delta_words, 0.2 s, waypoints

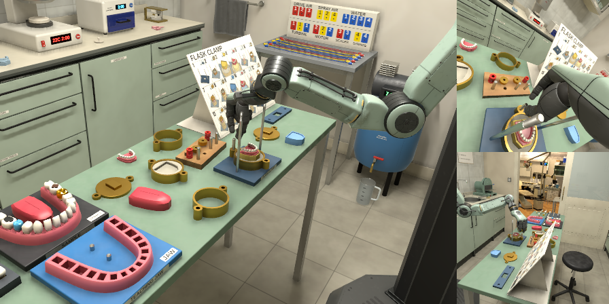R 54 533 1112, -5 100 6, -45 -8 89, 7, tips 19 37 149, 21 75 151, 8 53 89, -13 48 79. Base. Camera 1489, 3 48 88, 100 -6 0

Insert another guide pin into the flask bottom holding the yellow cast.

R up 2t501500501i500500500m500500500r500500499 B500500500
